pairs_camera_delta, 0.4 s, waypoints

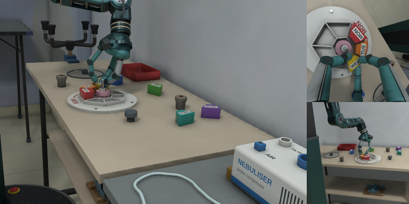R -164 -64 1082, -47 86 20, -63 -48 61, 25, tips 0 -25 152, 10 6 147, -22 13 152. Base. Camera 338, 5 -95 -31

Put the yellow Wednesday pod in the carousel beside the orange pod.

position x=+0 y=+2 z=+1 grip=+1 thumb thumb_x=+0 thumb_y=-2 thumb_z=+0 index index_x=+0 index_y=+0 index_z=-1 middle middle_x=-1 middle_y=+0 middle_z=+0 | base forward=+0 left=+0 turn_left=+0.0
